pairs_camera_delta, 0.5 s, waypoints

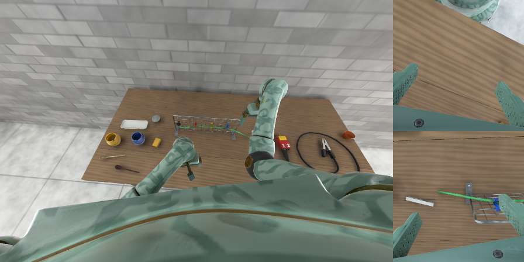R 288 -45 671, 0 53 85, -99 10 -6, 110. L -48 177 659, 0 53 85, -99 10 -6, 110. Base. Camera 1592, 0 -53 -85

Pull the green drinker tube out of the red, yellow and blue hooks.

R: position x=+0 y=+26 z=+41 | L: position x=+0 y=+25 z=+41 | base forward=+0 left=+0 turn_left=+0.0
